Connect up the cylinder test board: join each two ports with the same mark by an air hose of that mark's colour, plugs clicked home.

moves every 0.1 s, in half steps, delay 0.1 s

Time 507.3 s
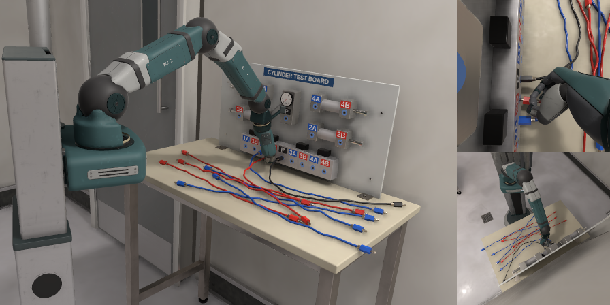C518 R544621628507566575522572434000t517542607i519551608m506543574e483513556

R510502511m500500497
R511502513m500500497
R513502516m500500497
R512502517m500500497
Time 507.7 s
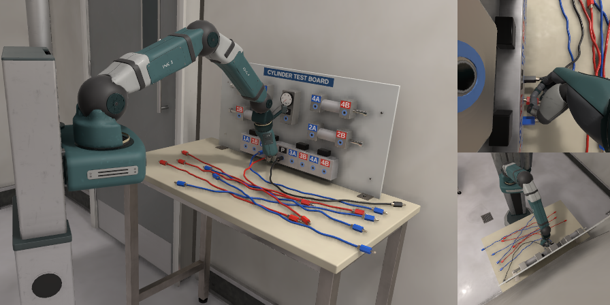C518 R546621629507566575522572434000t517542607i519551608m506543570e483515556

R508502517m500500497
R503502513m500500497
R484502496m500500497
R468502480
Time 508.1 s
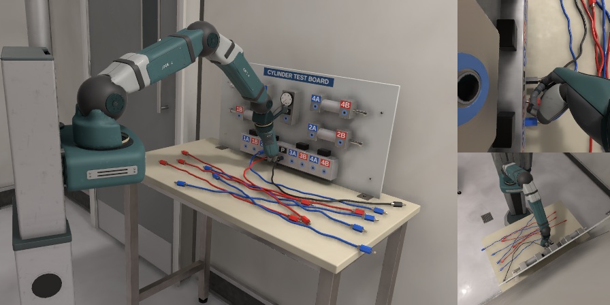C518 R547621629509565576522573435000t517542607i519551608m507543566e484515556

R469502478m500501498
R479500484
R491500496m500501499
Rm500501499
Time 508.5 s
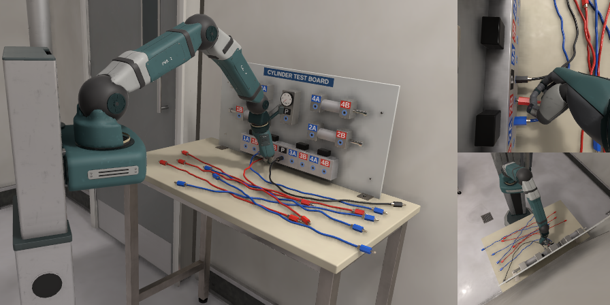C518 R543621625507566575523572435000t517542607i519550608m507544563e482511555

hold
hold
hold
hold
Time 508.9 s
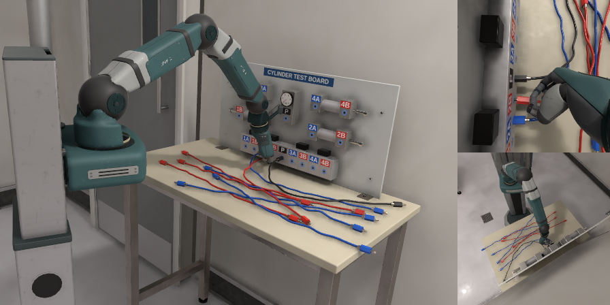C518 R542621625507566575523572434000t517542607i519550608m507545563e482511555

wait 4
Rt502506496i501495496m500500499
Rt501504497i501497497m500501497
Rt501504496i501498497
Rt503510492i503489492
Rt504518487i504482486m500500501
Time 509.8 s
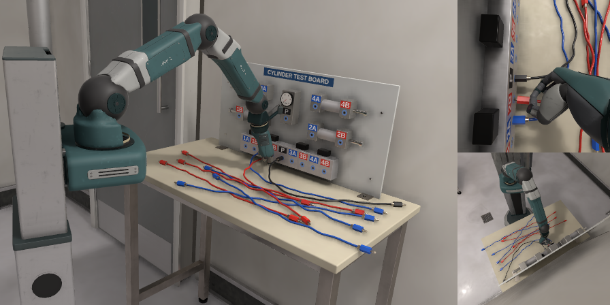C518 R542621626507566575523572434000t517542607i520552608m507546560e482511555

Rt505524482i505477481m500499502
Ri506478481
R496500499t505522483i505480483m500500502
R493502496t503511491i502490491m500500502
R489502495t501496498i499506498m500497507
